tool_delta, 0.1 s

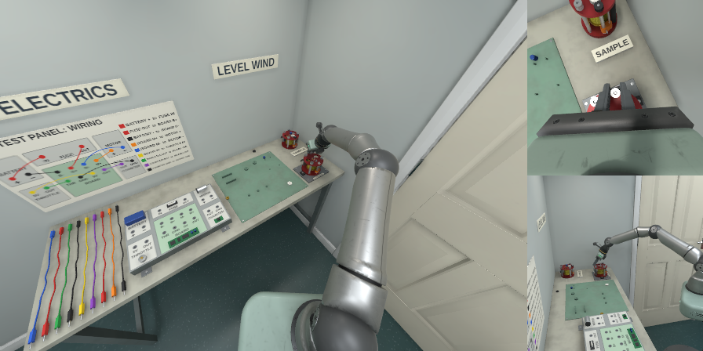R 270 617 805, -13 84 52, 97 0 25, 17. Head 2 45. Camera 719, 0 71 70, 100 0 0

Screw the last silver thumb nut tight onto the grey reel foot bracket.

R499501500473500541483
